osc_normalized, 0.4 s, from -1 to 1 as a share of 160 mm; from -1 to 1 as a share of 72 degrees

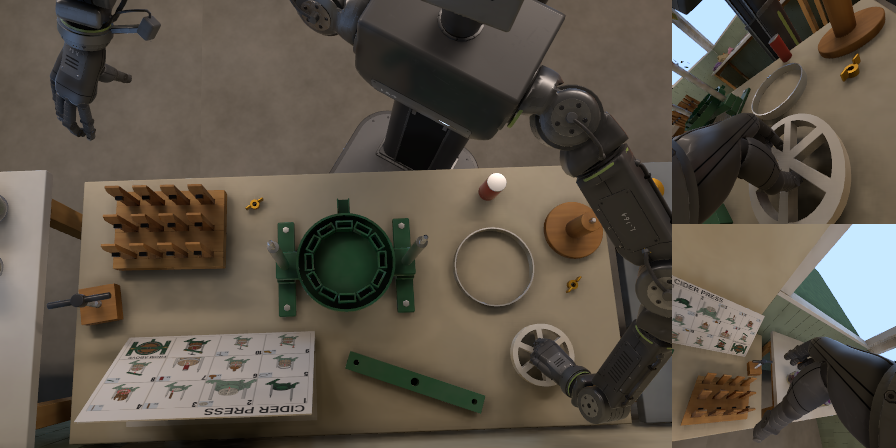R 421 -381 1274, 0 0 -100, 100 0 0, 81, tips 13 -10 103, 18 89 104, 3 90 105, -11 90 102, -24 88 86. L 338 477 759, 0 0 -100, 42 91 0, 18, tips 13 -18 104, 12 -58 105, 5 -38 53, -8 -35 48, -18 -35 43. Base. Camera 550 77 2048, -18 -11 -98, -50 87 0

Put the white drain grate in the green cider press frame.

[0.000, 0.000, 0.000, 0.000, 0.000, 0.000, -1.00, 0.000, 0.000, 0.000, 0.000, 0.000, 0.000, 0.000, 0.000, 0.000, 0.000, 0.000, 0.000, 0.000, 0.000, 0.000, 0.133, -0.523, 0.265, -0.003, -0.004, -0.084, 0.93, -0.008, -0.002, -0.001, 0.000, 0.000, 0.000, 0.000, 0.000, 0.000, -0.006, -0.005, -0.006, 0.000, 0.000, 0.000, 0.000, 0.000, 0.000]
